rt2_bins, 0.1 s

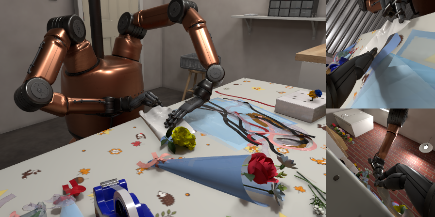R 371 3 779, 77 46 -44, 37 23 90, 0, tips 11 36 105, 14 43 105, 6 37 57, -8 35 51. L 500 -4 734, -2 -8 -100, 26 96 -8, 25, tips 46 -87 62, 22 -120 81, 3 -129 85, -15 -121 82. Camera 1053 -745 1148, -62 70 -35, 74 67 1

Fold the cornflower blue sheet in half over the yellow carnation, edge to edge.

0 125 124 128 128 129 132 255 128 128 128 128 128 128 128 128 128 128 128 128 124 128 128 127 129 135 185 128 128 128 128 128 128 128 128 128 128 128 128
